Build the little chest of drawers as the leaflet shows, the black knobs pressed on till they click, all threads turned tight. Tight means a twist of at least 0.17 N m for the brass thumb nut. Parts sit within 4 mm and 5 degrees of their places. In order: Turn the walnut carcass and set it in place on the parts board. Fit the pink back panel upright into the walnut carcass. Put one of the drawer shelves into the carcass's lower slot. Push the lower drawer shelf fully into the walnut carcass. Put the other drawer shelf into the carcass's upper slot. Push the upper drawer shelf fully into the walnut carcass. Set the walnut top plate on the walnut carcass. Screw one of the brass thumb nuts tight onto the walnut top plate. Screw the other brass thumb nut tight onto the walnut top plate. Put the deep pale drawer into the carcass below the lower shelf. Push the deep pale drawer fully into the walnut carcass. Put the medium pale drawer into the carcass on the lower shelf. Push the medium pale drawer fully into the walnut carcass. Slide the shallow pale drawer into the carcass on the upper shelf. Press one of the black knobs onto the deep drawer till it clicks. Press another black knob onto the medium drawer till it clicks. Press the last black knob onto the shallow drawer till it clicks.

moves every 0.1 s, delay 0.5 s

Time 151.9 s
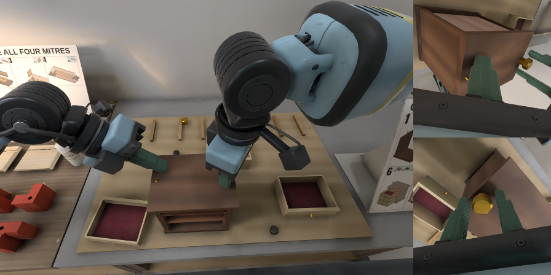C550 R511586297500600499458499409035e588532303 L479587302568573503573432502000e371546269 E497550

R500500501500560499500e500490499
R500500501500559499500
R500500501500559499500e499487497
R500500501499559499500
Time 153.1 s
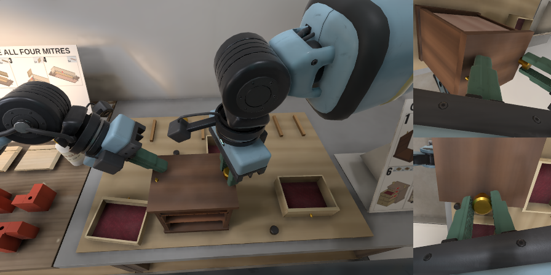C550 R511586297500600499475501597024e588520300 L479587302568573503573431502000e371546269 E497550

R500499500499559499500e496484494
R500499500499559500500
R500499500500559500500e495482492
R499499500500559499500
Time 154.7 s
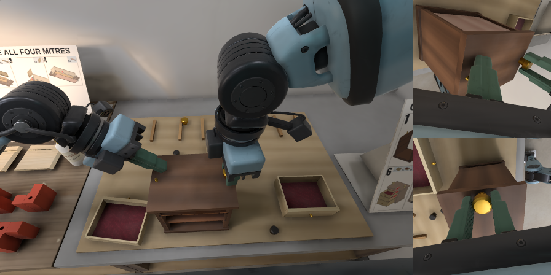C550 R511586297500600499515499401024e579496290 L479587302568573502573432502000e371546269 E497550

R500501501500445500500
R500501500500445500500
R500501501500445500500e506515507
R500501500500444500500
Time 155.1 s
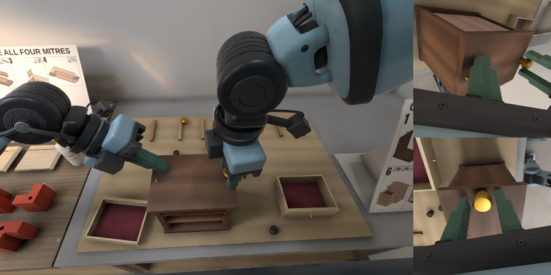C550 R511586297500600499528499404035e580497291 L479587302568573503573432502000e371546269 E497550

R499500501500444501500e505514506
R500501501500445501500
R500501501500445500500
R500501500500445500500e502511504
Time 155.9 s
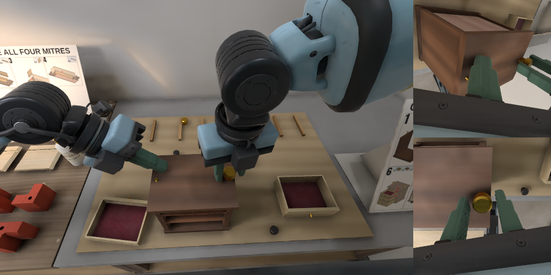C550 R511586297500600499593501537035e586511297 L479587302568573503573432502000e371546269 E497550

R500501501500444501500
R500501501500445500500e499509503
R499501501500445500500
R499500500500444500500
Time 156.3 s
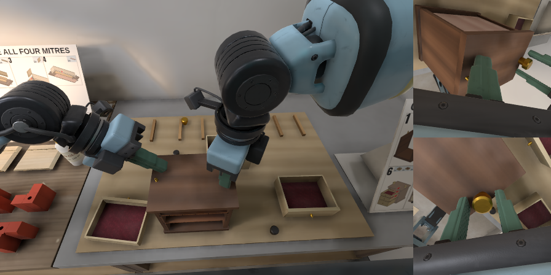C550 R511586297500600499535501594035e587517299 L479587302568573503573432502000e371546269 E497550

R500501500500444500500e501511503
R500500501500445501500
R500501501500445501500e501507502
R499501501500444501500
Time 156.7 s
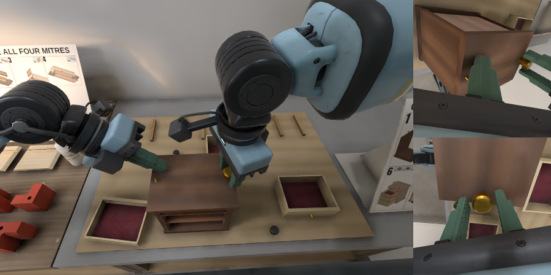C550 R511586297500600499454501589035e588521300 L479587302568573502573432502000e371546269 E497550

R499500501500445501500
R500500501500445501500e500507501
R500501501500445500500
R500500501501444500500
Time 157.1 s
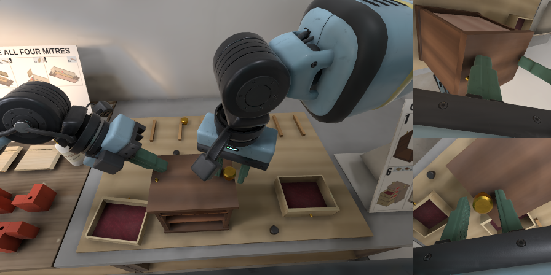C550 R511586297500600499403500524035e588526302 L479587302568573503573432502000e371546269 E497550

R500501500500450501486e500507501
R500500500500488500500
R499500501500532500500
R499500501500554500500e501491498
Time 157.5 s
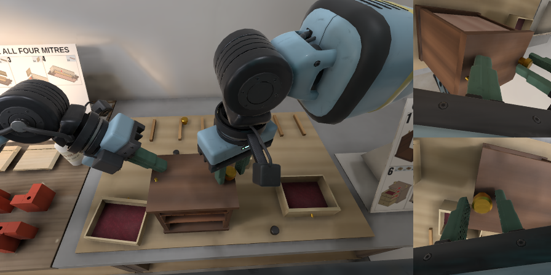C550 R511585297500600499417499444035e588530302 L479587302568573503573432502000e371546269 E497550

R499500501500559499500
R499500501499560499500e500489498
R500500501499560500500
R500500501500560499500
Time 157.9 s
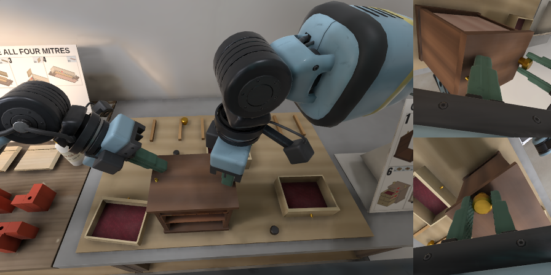C550 R511586297500600499461499408025e588532303 L479587302568573502573432502000e371546269 E497550

R500500501500559499500e499489498
R500500501500559499500
R500500501500559499500e499488497
R501500501499560499500
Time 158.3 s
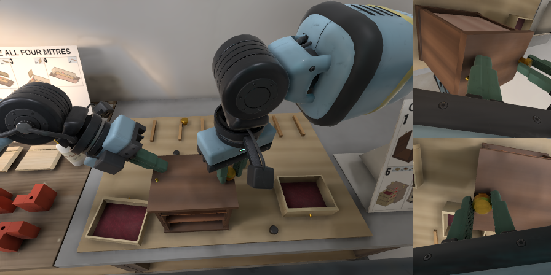C550 R511587297500600499405500469024e588529303 L479588303568573503573432502000e371546269 E497550

R501500501499560499500e499490497
R501500501499559499500
R501500501499559498500e497485496
R501499501499559499500
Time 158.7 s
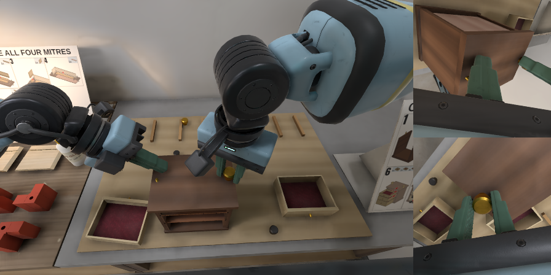C550 R511587297500600499416500555024e588525302 L479588302568573503573432502000e371546269 E497550

R501499500499559499500
R501499500499559499500e497485495
R501499500499559499500
R500499500499560499500
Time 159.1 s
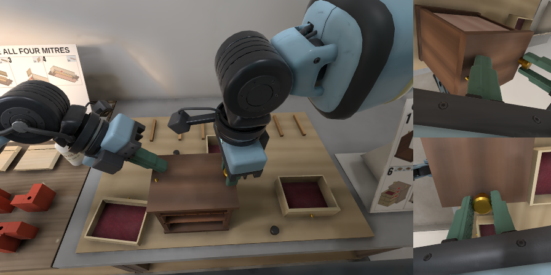C550 R511585297499600499491501600024e588519300 L479587302569573503573431502000e371546269 E497550

R500499500499559499500e496485494
R500499500500559499500
R500499500500559499500e495483493
R500499500499559500500
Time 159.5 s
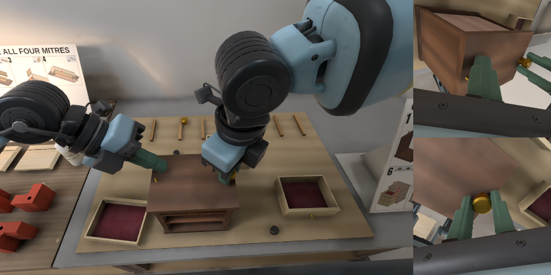C550 R511586297500600499572501569024e587514298 L479587302568573502573432502000e371546269 E497550

R499499500499559500500e493482491
R499499500500559499500
R499498500500557499500
R499498501500537500500
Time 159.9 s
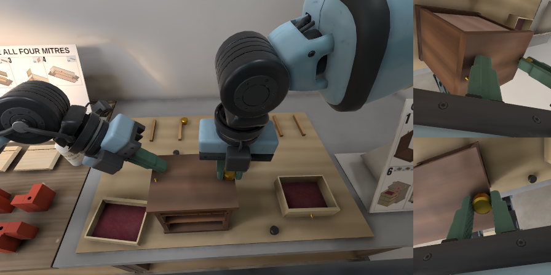C550 R511586297500600499599500487024e585507296 L479587302568573503573432502000e371546269 E497550

R499499501500514500500
hold
hold
R499499501500476501511e504505503
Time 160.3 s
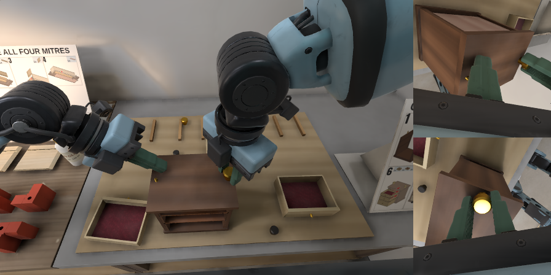C550 R511586297500600499552499414024e581500292 L479587302568573502573432502000e371546269 E497550

R499499501500453501500
R500500501500445500500
R500501500500445500500e506517508
R500501501500445500500
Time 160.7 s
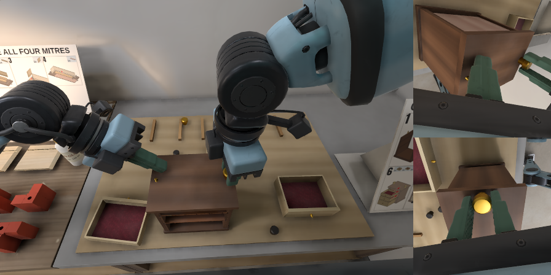C550 R511586297500600499520499402024e580498291 L479587302568573502573432502000e371546269 E497550

R500501501500445500500e505513506
R500501501500445500500
R500501500500445500500
R500501501500445501500e505514505
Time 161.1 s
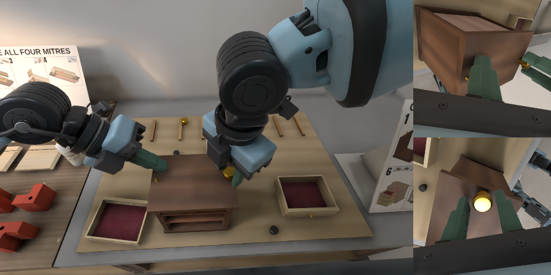C550 R511586297500600499569499427035e583503294 L479587302568573503573432502000e371546269 E497550

R500500501500445501500
R500500501500445500500
R499501500500445500500e501510504
R499501501500445501500
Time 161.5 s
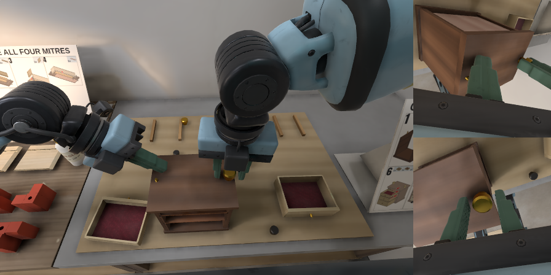C550 R511586297500600499600500502035e585509296 L479587302568573503573432502000e371546269 E497550

R500501501500444501500
R500501501500445500500e502510503
R500500500501445500500
R499500500501445501500
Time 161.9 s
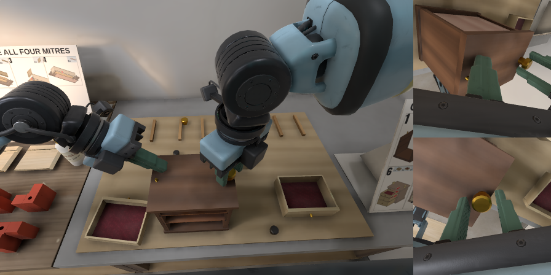C550 R511586297500600499565501576035e587515299 L479587302568573503573432502000e371546269 E497550

R500500501500445501500e501508502
R500501501500445500500
R499501501500445500500
R499502501500445500500e500511503
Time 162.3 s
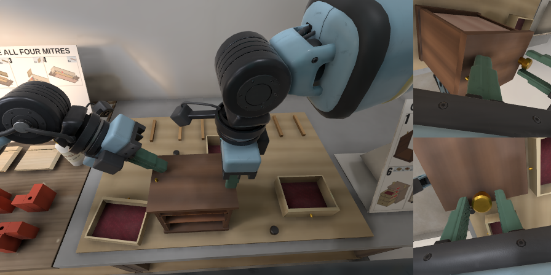C550 R511585297500600499488501599035e588520300 L479587302568573502573432502000e371546269 E497550

R500500501500445501500
R500500500500444501500e500506501
R500500501500444501500
R500501501500445501500
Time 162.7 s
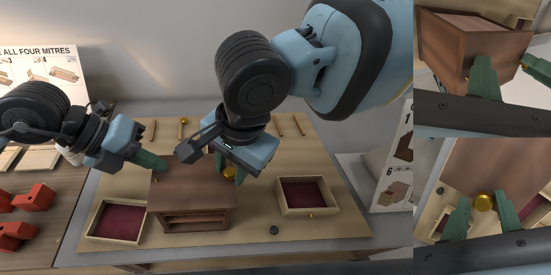C550 R511585297500600499418500557035e588524301 L479587302568573503573432502000e371546269 E497550

R500501501500445500500e500509502
R500500501500445500500
R499500501500453501486e499506501
R499501501500492501500
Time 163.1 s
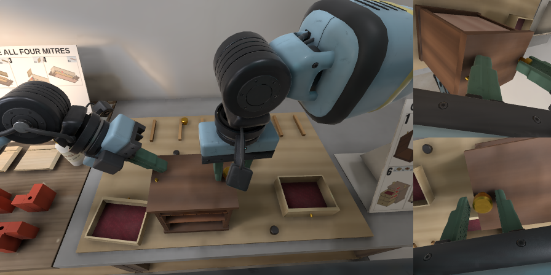C550 R511586297500600499403500478035e588528302 L479587302568573503573432502000e371546269 E497550

R500501500500534500500e499495499
R500501500500553499500
R500501501500557499500e499489498
R500501501500557499500
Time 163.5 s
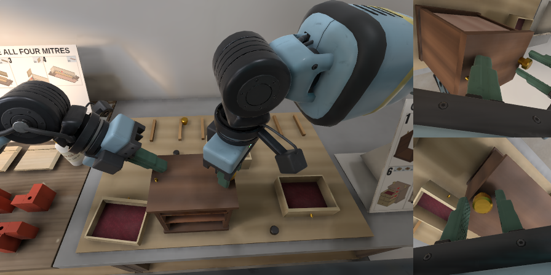C550 R511585297500600499451499413035e588532303 L479587302568573503573432502000e371546269 E497550

R500501501500557499500
R500501501499557499500e500490499
R500500501499557499500
R500500501500557499500
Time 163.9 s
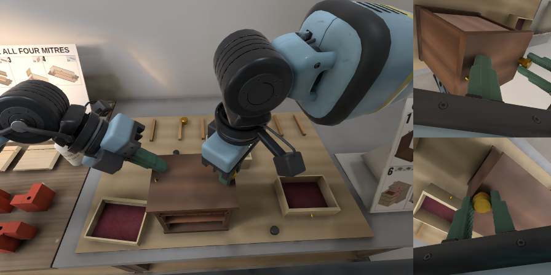C550 R511585296500600499429499429024e588530303 L479586302568573503573432502000e371546269 E497550

R500500501500557499500e499491498
R500500501500557499500
R500500501500556499500e498488497
R500500501499557499500
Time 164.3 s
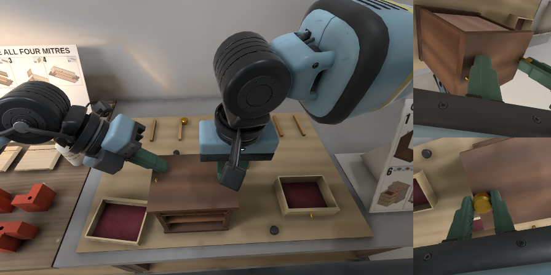C550 R511585297500600499400500507024e588527302 L479587302568573503573432502000e371546269 E497550

R500500501499557499500e499486496
R500500501500557499500
R500500501500557499500
R500500501499557500500e498488496
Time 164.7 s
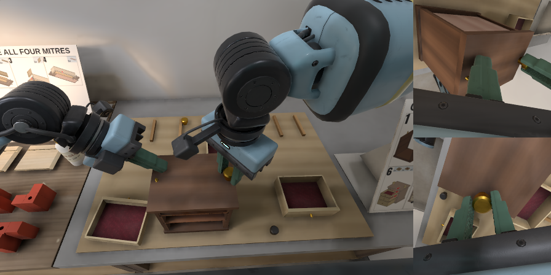C550 R511586297500600499441500581024e588523301 L479587302568573503573432502000e371546269 E497550

R500500500499556500500
R500500500500557499500e497485495
R500499500499557499500
R499499501499557500505e497486494
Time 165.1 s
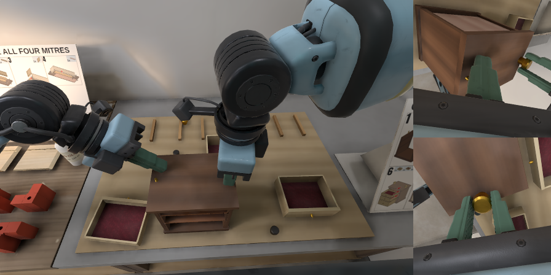C550 R511585297500600499522501597024e587517299 L479587302568573503573432502000e371546269 E497550

R499499502500557500500
R500500501500558499500
R500500501500554500500e495485493
R500500501500534500500
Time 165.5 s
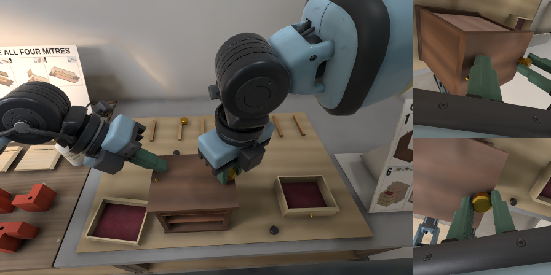C550 R511586297500600499583501556025e586512298 L479587302568573503573432502000e371546269 E497550

hold
hold
hold
hold
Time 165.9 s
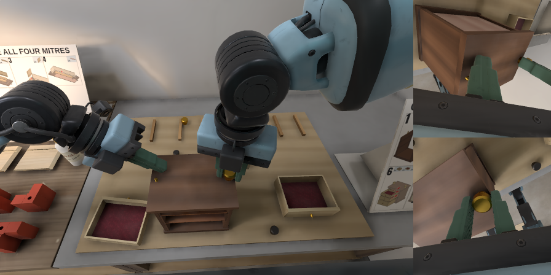C550 R511586297500600499593499464025e584506295 L479587302568573503573432502000e371546269 E497550

hold
R500500502
hold
hold
R500500502500501500510
R500500502500501500506
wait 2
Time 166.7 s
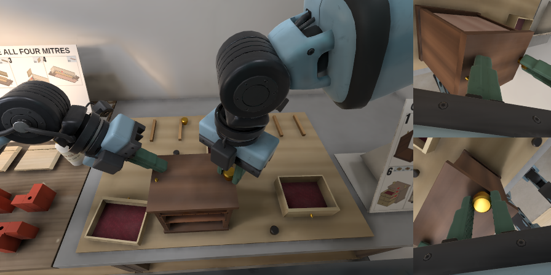C550 R511586297500600499579500438024e583504294 L479587302568573503573432502000e371546269 E497550

R499500500500491500505
R499500500500475500500
R500501501500465500500
R500502501500461500500e503511505
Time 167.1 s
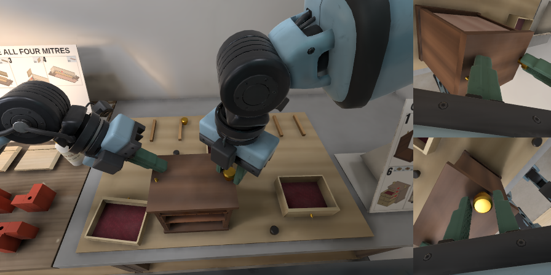C550 R511586297500600499578500438030e584504294 L479587302568573503573432502000e371546269 E497550

R500501501500482500484
R500500501500520500500
R500500501499545500500e495487494
R499500501499553499500
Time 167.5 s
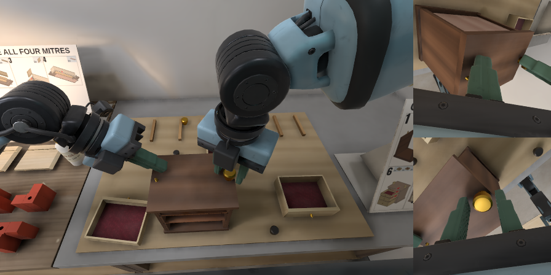C550 R511586297500600499591500458035e584505295 L479587302568573503573432502000e371546269 E497550

R499500501500554499500
R499500501500554500493e492483491
R499500501500542500500
R499500501500521500504
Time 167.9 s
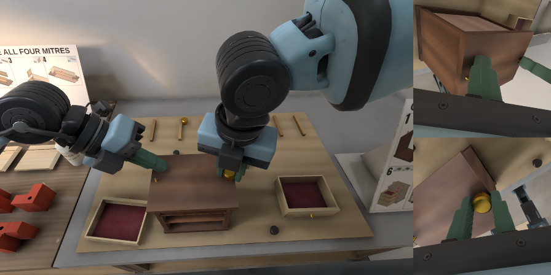C550 R511586297500600499592500460025e585507296 L479587302568573503573432502000e371546269 E497550

hold
hold
hold
hold
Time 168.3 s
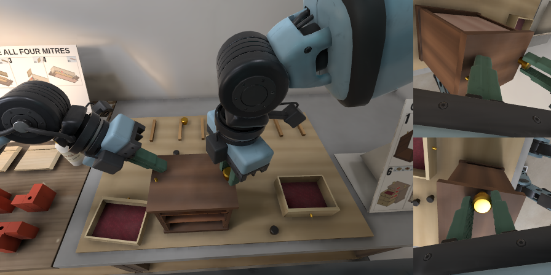C550 R511586297500600499536499407025e582500292 L479587302568573503573432502000e371546269 E497550

R500500502500500500510
R500500502500500500506
hold
hold
R500501500500488500505
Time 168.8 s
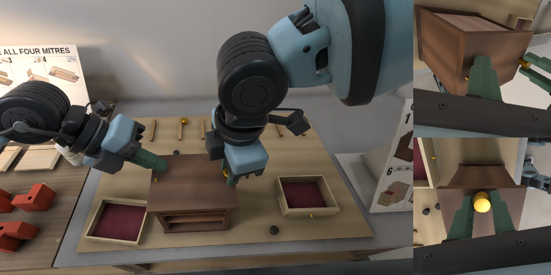C550 R511586297500600499527499404024e581498291 L479587302568573503573432502000e371546269 E497550

R500501500500467500500
R500501501500453500500e506513507
R499500501500449500500
R499500501500448501500
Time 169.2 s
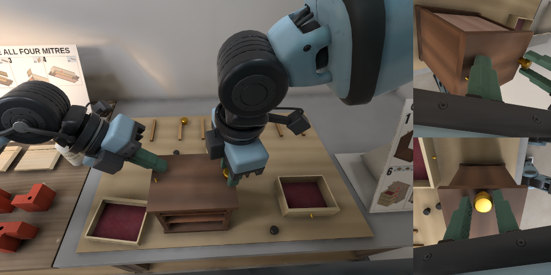C550 R511586297500600499526499404030e581498291 L479587302568573503573432502000e371546269 E497550

R500501501500448500500e506513506
R500501501500472500480
R499500500500515500500
R500500501500544500500
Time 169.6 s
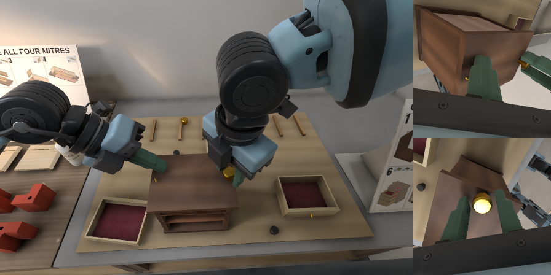C550 R511586297500600499571499430035e583502293 L479587302568573503573432502000e371546269 E497550

R499500501499553499500e494484493
R499500501499554499500
R499500501500555500500
R499500501500543500500e494487493
